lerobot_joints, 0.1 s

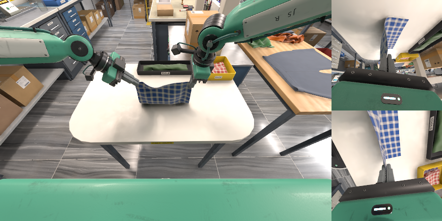R joints 140 25 -135 116 -64 50 158, 529 -108 156, 20 9 -98, 98 0 20, 2. L joints 125 52 -125 118 125 -36 131, 536 127 161, 17 -65 -74, 97 0 22, 2. Torso joints 526. Base. Head 0 52. Camera 130 1 490, 61 0 -79, 0 -100 0
{"right_j1.pos": 139.5, "right_j2.pos": 25.5, "right_j3.pos": -134.5, "right_j4.pos": 116.2, "right_j5.pos": -63.7, "right_j6.pos": 50.2, "right_j7.pos": 158.1, "right_grip.pos": 2, "left_j1.pos": 125.1, "left_j2.pos": 51.9, "left_j3.pos": -124.8, "left_j4.pos": 118.4, "left_j5.pos": 125.4, "left_j6.pos": -36.3, "left_j7.pos": 131.4, "left_grip.pos": 2, "t1.pos": 526.1, "forward.pos": 0.0, "left.pos": 0.0, "turn_left.pos": 0.0, "pan.pos": 0.0, "tilt.pos": 52.0}

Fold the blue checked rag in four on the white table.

{"right_j1.pos": 140.2, "right_j2.pos": 25.1, "right_j3.pos": -135.9, "right_j4.pos": 120.7, "right_j5.pos": -66.4, "right_j6.pos": 47.4, "right_j7.pos": 162.4, "right_grip.pos": 0, "left_j1.pos": 125.2, "left_j2.pos": 53.4, "left_j3.pos": -126.6, "left_j4.pos": 122.7, "left_j5.pos": 121.1, "left_j6.pos": -33.8, "left_j7.pos": 134.9, "left_grip.pos": 0, "t1.pos": 525.8, "forward.pos": 0.0, "left.pos": 0.1, "turn_left.pos": 0.0, "pan.pos": -0.1, "tilt.pos": 52.0}
